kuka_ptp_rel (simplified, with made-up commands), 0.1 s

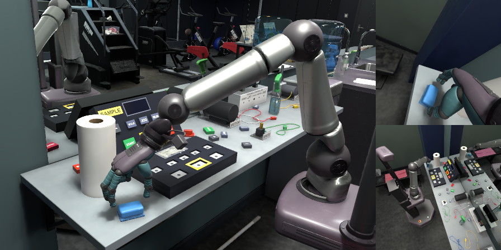R joints -41 24 4 95 14 26 -24, 433 417 52, 0 0 -100, 54 84 0, 69, tips 15 6 124, 23 90 126, 6 89 125, -10 40 66, -22 39 59. Torso joints 476. Base. Camera -30 942 514, 48 -80 -36, -85 -53 5

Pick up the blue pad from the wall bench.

PTP_REL {A1 0.10, A2 0.43, A3 0.20, A4 0.24, A5 0.08, A6 -0.67, A7 -0.16}
GRIP(65.6)
